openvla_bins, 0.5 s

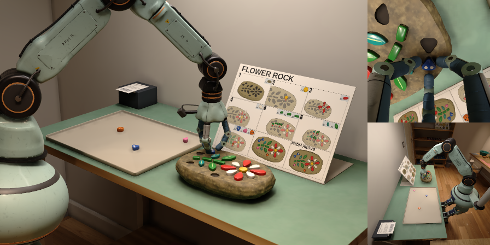R 83 73 1730, 0 94 35, 36 -32 87, 28, tips 0 -22 147, 19 11 147, -19 11 147. Base. Camera 753, 0 -94 -35

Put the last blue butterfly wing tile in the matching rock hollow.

78 104 153 128 171 143 49 128 128 128 128 128 128 128 128 128 128 128 128
